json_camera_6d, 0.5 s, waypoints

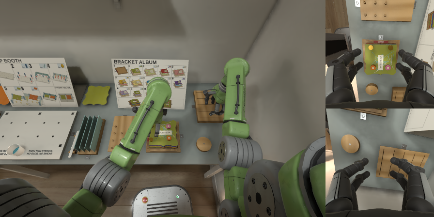R 253 -5 755, -9 56 83, -18 -83 54, 50, tips 19 -33 147, 18 33 147, -18 33 147, -18 -33 147. L -49 76 703, -14 54 83, 0 -84 54, 85, tips 18 51 147, 18 -51 147, -18 -50 147, -18 50 147. Base. Head -5 57. Camera 791, 0 -54 -84
{"right": {"position": [0.253, -0.005, 0.755], "rotation": [-0.980, 0.099, -0.170, -0.176, -0.826, 0.536], "gripper": 0.050, "thumb": [0.019, -0.033, 0.147], "index": [0.018, 0.033, 0.147], "middle": [-0.018, 0.033, 0.147], "ring": [-0.018, -0.033, 0.147]}, "left": {"position": [-0.049, 0.076, 0.703], "rotation": [-0.990, -0.077, -0.117, 0.001, -0.839, 0.544], "gripper": 0.085, "thumb": [0.018, 0.051, 0.147], "index": [0.018, -0.051, 0.147], "middle": [-0.018, -0.050, 0.147], "ring": [-0.018, 0.050, 0.147]}, "base": [0.000, 0.000, 0.000], "head": [-0.088, 0.994]}

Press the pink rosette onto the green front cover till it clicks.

{"done": true}
